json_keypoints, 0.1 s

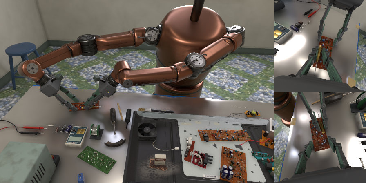R 591 -620 24, -13 54 -83, 97 23 0, 62. L 595 -546 26, 20 -69 -69, -96 -27 0, 18. Camera 1302 -226 671, -79 -7 -61, -9 100 0
{"right": {"points": [606.5, -685.3, 124.1, 551.4, -629.6, 24.4, 631.4, -611.1, 24.3]}, "left": {"points": [571.4, -462.8, 109.1, 577.1, -551.2, 26.1, 613.2, -540.9, 26.0]}}

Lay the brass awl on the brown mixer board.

{"right": {"points": [606.4, -685.3, 123.9, 554.2, -628.8, 24.2, 628.5, -611.7, 24.2]}, "left": {"points": [570.6, -459.6, 123.0, 576.2, -548.1, 39.9, 612.3, -537.7, 39.9]}}
